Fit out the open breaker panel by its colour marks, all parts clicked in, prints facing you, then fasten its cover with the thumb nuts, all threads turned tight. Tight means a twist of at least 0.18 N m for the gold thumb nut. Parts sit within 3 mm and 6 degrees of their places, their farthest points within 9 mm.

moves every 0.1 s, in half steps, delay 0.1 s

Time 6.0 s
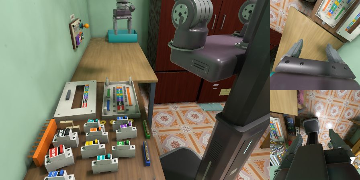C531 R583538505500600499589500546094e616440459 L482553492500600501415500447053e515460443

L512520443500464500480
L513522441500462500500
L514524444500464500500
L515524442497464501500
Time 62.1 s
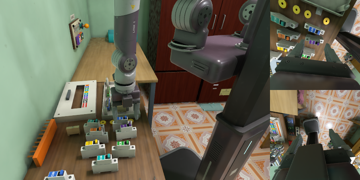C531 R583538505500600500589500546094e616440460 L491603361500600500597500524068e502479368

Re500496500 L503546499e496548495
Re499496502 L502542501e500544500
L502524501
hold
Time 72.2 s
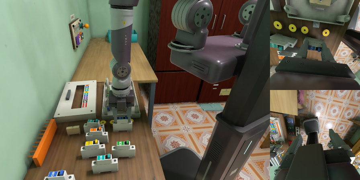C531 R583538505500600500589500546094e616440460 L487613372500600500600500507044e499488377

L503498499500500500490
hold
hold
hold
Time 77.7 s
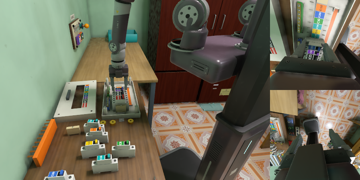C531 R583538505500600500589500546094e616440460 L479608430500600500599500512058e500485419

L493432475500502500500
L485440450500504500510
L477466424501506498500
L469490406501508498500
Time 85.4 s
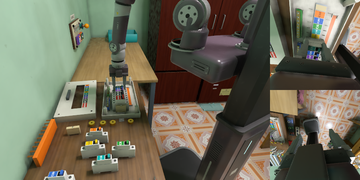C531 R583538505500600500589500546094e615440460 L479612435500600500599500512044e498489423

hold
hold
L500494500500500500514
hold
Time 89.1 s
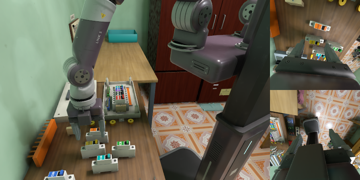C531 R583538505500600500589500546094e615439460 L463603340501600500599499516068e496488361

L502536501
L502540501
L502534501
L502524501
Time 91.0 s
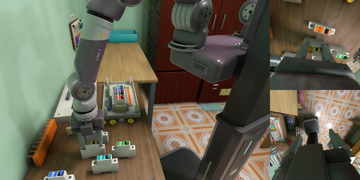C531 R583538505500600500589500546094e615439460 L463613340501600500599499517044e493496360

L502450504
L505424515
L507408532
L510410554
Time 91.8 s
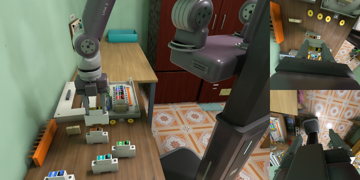C531 R583537505500600500589500546094e615439460 L466587362500600499599500516044e502472377

L519488610502502501500
L519490610
L519490610
L518490609
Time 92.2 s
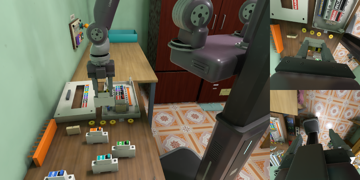C531 R583538505500600500589500546094e615439460 L469585386500600499599500515044e504468390

L518490612501502498500
L518490612
L518490612
L518488609
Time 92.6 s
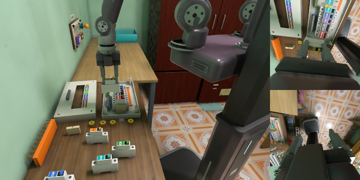C531 R583538505500600500589500546094e615439460 L473584409500600499599500514044e507466403

L518488609
L518492609503502499500
L517500607
L514522591
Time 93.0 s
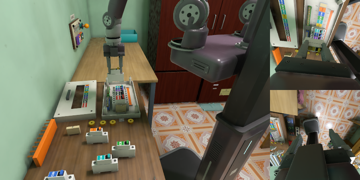C531 R583538505500600500589500546094e615439460 L476582432501600499599500513044e509467415

L512550571502500501500
L508576542
L504590516
L503578502
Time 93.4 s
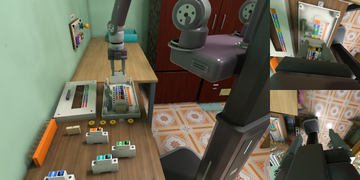C531 R583538505500600500589500546094e615439460 L477597443501600499599499513044e504479425

L503554499
L504526498
hold
L503498499
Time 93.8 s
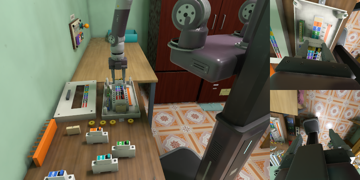C531 R583538505500600500589500546094e615439460 L477605443500600500599500513044e501484426

hold
L502500497
L504508489
L506516482
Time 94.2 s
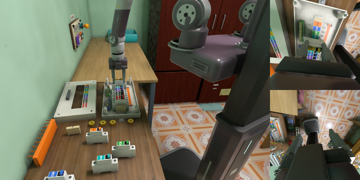C531 R583538505500600500589500546094e615439460 L478606442500600500599500513044e501485426

L504522486
L502524492
L502522497
L503520499
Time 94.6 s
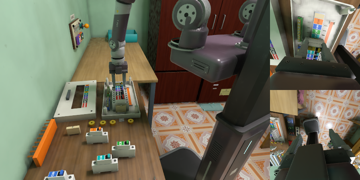C531 R583538505500600500589500546094e615439460 L478611440501600500599499513044e499489426

L503520499
L503520499
L502522501
L502520501
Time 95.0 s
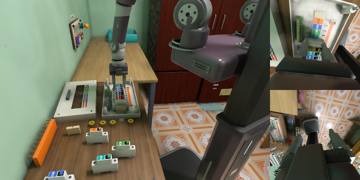C531 R584537504500600500589500546094e615439460 L478612440500600500599500513044e498490426

L502514501
L502506501
L502500501
L502494501e506496497
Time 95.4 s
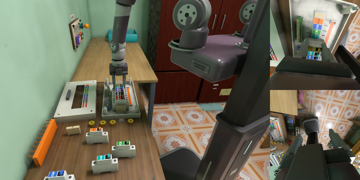C531 R583538505500600500589500546094e615439460 L478612440500600500599500513044e499490426

L502492501e506496497
Le503496499
hold
hold
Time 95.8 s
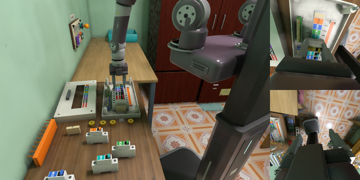C531 R583538505500600500589500546094e615439460 L478612440500600500599500513044e500490426

L502492501500500500514
hold
hold
L503498499
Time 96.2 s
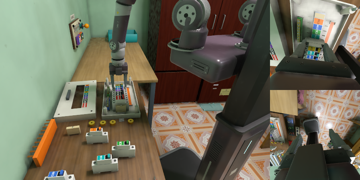C531 R583538505500600500589500546094e615439460 L478611440500600500599500513058e500489426

L501496498
L500478496
L502458489
L502440469
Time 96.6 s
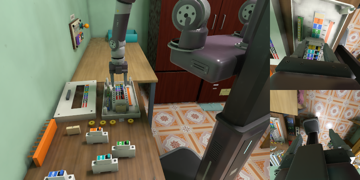C531 R583538505500600500589500546094e615439460 L478607439500600500599500513058e501485424

L501436445500500500510
L502450420
L500470403
L498490395
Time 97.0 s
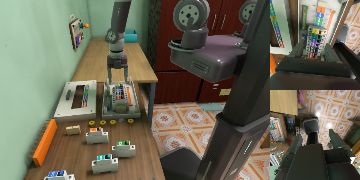C531 R583538505500600500589500546094e615439460 L478596424500600501599500513068e503475413

L500502392
L500506392498500499500
L500506392
Re500498500 L500506392e499508430
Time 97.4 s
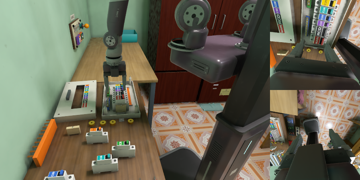C531 R583538505500600499589500546094e615439460 L477597401500600501599500512068e501475398

L503506391
L502506393
L500506392
L498506391
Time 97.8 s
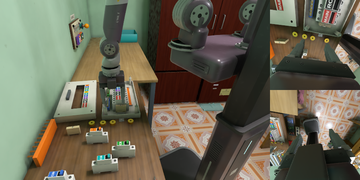C531 R583538505500600500589500546094e615439460 L477599378500600501599500513068e501477384

L500506392498498499500
L500506392
L500506392
L500508392
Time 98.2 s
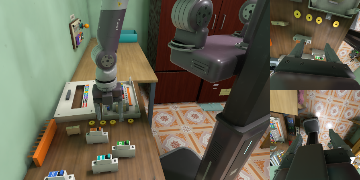C531 R583538505500600500589500546094e615439460 L476600355501600501599499513068e502480369

L500506392499500502500
L500506396
L500506403
L500504424
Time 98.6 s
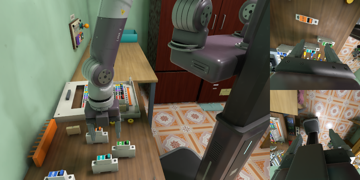C531 R583538504500600500589500546094e615439460 L476602331500600501599500513068e503485356

L500502447
L502502473
L503500490
hold
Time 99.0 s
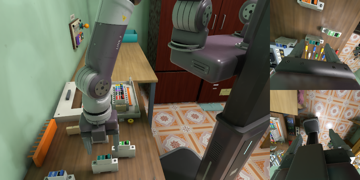C531 R583538505500600500589500546094e615439460 L476602326500600501599500513068e504487353

L500498500
L499500502
L500510500
L502522501
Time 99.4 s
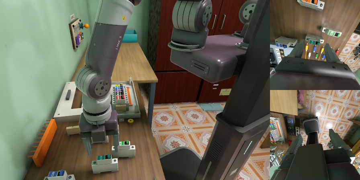C531 R583538505500600500589500546094e615439460 L476603326500600500599500513068e503488352

L502534501500502500500
L502540501
L502536501
L503526502
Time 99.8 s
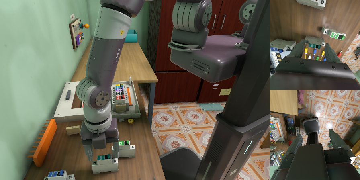C531 R583538505500600500589500546094e615439460 L476611326501600501599499513068e502494351

L502512501
L502502501
hold
L502498501500500500460
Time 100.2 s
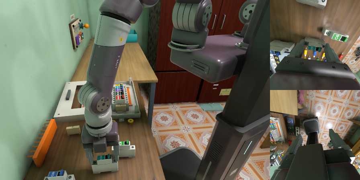C531 R583538505500600500589500546094e615439460 L476613326500600500599500513068e501496350

L502498501500500500460
L502498501500500500460
L502498501500500500490
L502498501500500500490
L502498501500500500490
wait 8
L502498504
hold
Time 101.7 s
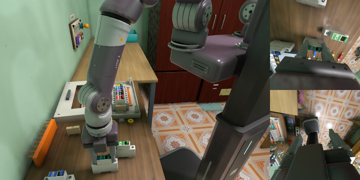C531 R583538505500600500589500546094e615439460 L476613326500600500599500513044e501496350

hold
hold
L500476500
L501452503
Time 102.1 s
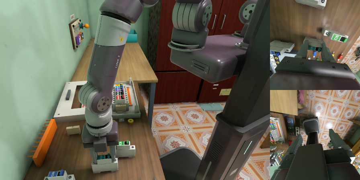C531 R583538504500600500589500546094e615439460 L476611326500600500599500513044e502494351

L500424507
L502408517
L503404539
L503416562e523430557
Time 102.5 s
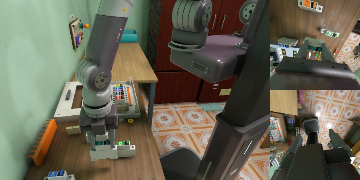C531 R583538504500600500589500546094e615439460 L476594331500600500599500513044e506479357

L502438584e520446565
L500460599
L503478608
L504488609500500500500
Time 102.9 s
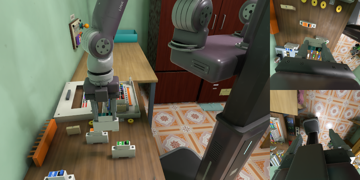C531 R583538505500600500589500546094e615439460 L476585350500600500599500513044e509470371

L503492610
L503494610
L503494610
L505494611503500499500
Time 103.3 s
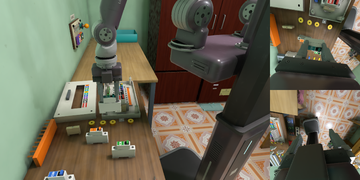C531 R583538505500600500589500546094e615439460 L476583374500600499599500513044e509466384

L503494610
L503496610
L503496610
L502494609
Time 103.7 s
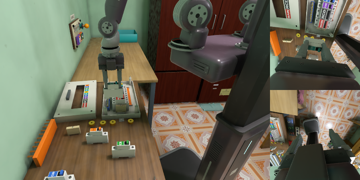C531 R583538505500600500589500546094e615439460 L477583397500600499599500513044e510465396

L503494610
L503494610
L502494609502500501500
L502494609
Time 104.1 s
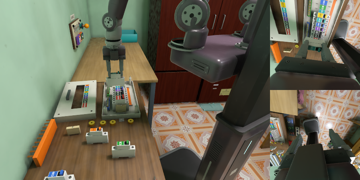C531 R583538505500600500589500546094e615439460 L477582420500600499599500513044e510465408

L502498612
L503504608
L503528592
L502554568
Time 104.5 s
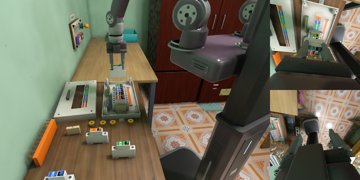C531 R583538505500600500589500546094e615439460 L477584442500600499599500513044e509469421

Re500498500 L501578538e475568539
Re500498500 L501588514e475574527
L503576502
L503552499
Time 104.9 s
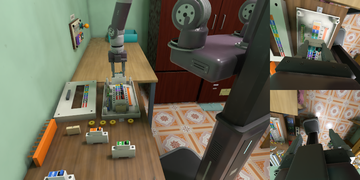C531 R583538505500600500589500546094e615439460 L477601448501600500599499513044e503483427

L501526498
hold
hold
hold
hold
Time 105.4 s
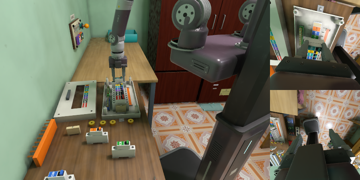C531 R583538505500600500589500546094e615439460 L477605448500600500599500513044e502486428

L503506490
L505514480
L504522481
L503526490
L502524497
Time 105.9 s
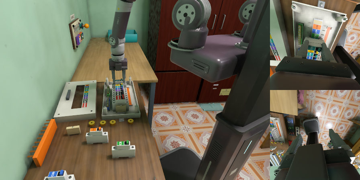C531 R583538505500600500589500546094e615439460 L477609445500600500599499513044e501489428

L503520499
L500518500
L502520501
L502522501
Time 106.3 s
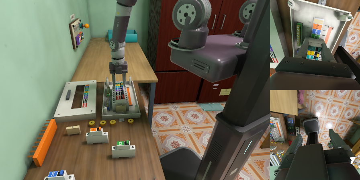C531 R584537504500600500589500546094e615439460 L477612444500600500599500513044e500491428

L502520501
L502514501
L502508501
L502500501
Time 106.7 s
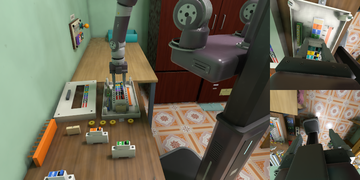C531 R583538505500600500589500546094e615439460 L477612444500600500599500513044e500491428

L502494501
L501492503
hold
hold
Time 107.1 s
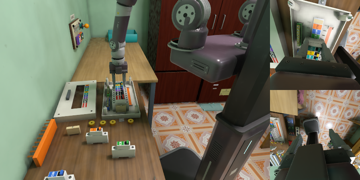C531 R583538505500600500589500546094e615439460 L477612444500600500599500513044e500491428

L501492503498500499514
hold
L502494501
hold
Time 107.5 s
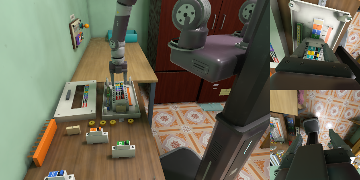C531 R583538505500600500589500546094e615439460 L477611445500600500599500513058e500490428

L502488497
L501466494
L503446479
L508436454
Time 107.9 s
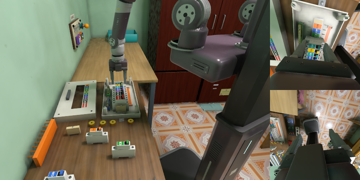C531 R583538505500600500589500546094e615439460 L478603442500600500599500513058e502485426

L511442428500502500510
L515462407
L516484396
L515498391498502499500
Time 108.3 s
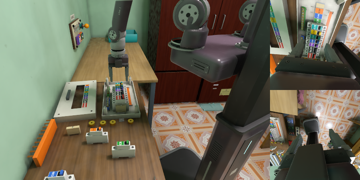C531 R583538505500600500589500546094e615439460 L480596425500600501599500512068e504475414

L515504391
L517506390500502500500
L517508390500502500500
L517508390498502499500e502506429
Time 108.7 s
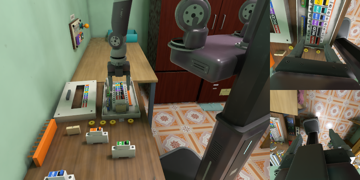C531 R583538505500600499589500546094e615439460 L482598402500600501599500510068e503474399

Re502502497 L517508390498502499500e507508428
L517506390
L516506389497502501500
L515508391
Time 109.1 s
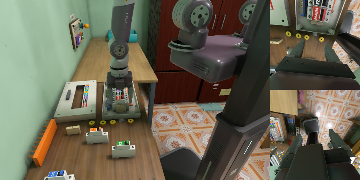C531 R583538505500600500589500546094e615439460 L485599379500600501600500509068e505476383

L515508391497502501500
L514508388
L516508392498502499500
L515506398498502499500
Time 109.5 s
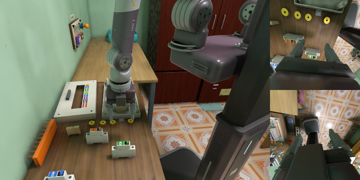C531 R583538505500600500589500546094e615439460 L488601355500600501600500508068e507478368

L513506413
L509504432497502501500
L508502458
L504500481
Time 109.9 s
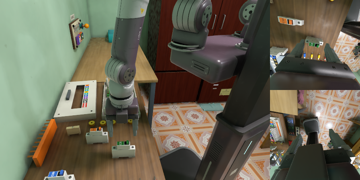C531 R583538504500600500589500546094e615439460 L490602341500600501600500507068e510481359

hold
hold
hold
L502510501
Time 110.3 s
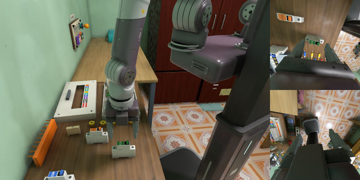C531 R583538505500600500589500546094e615439460 L490602340500600500600500507068e510481359

L502524501
L502536501
L503538499
L502534501
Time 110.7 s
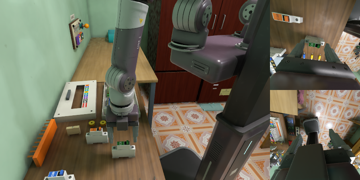C531 R583538505500600500589500546094e615439460 L490609340500600500600500507068e508487357

L502526501
L502512501
hold
L502498501
